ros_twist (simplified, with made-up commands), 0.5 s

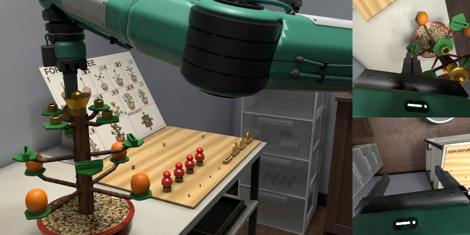R 410 -407 343, 0 0 -100, 0 100 0, 110. L 664 435 248, 0 0 -100, -74 67 0, 2. Base. Camera 184 998 431, 41 -87 -28, -91 -42 -1

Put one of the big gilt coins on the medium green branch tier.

right_twist: {linear: {x: 0.000, y: 0.000, z: 0.000}, angular: {x: 0.00, y: 0.00, z: 0.00}}
right_gripper: {position: 0.110}
left_twist: {linear: {x: 0.003, y: 0.017, z: -0.004}, angular: {x: 0.00, y: 0.00, z: -0.02}}
left_gripper: {position: 0.000}
cmd_vel: {linear: {x: 0.000, y: 0.000}, angular: {z: 0.000}}
